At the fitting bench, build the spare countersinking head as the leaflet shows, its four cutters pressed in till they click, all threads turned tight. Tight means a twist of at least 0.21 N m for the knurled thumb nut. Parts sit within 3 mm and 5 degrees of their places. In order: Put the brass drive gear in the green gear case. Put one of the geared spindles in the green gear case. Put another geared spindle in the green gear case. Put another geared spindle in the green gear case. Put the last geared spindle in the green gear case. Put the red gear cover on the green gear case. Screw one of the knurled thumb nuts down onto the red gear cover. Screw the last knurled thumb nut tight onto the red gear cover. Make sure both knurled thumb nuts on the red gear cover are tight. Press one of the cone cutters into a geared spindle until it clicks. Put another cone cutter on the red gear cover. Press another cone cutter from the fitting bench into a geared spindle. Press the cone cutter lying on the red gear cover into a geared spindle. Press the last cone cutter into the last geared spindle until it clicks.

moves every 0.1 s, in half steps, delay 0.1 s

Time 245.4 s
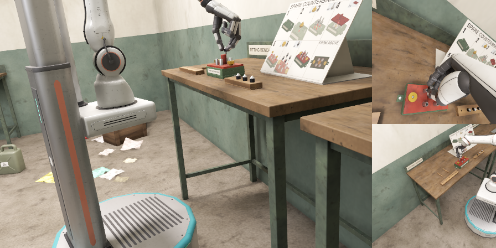C516 R542519600490600501599510486005t520549676i534576678m509575677r485561580l469559572e420429565

hold
R498508499
R497516498
R497520498498500499500
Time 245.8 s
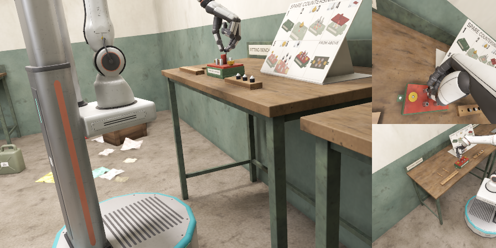C516 R542521600490600501599510486005t520549676i534576678m509575677r485561580l469559572e420429565

R500516497t503509497i497492497m500498499
R500508500
hold
hold
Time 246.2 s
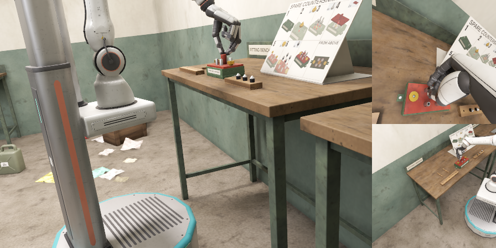C516 R542523600491600500599509486005t520549676i533576678m509575677r485561580l469559572e420429565

hold
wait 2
R497502498
hold
hold
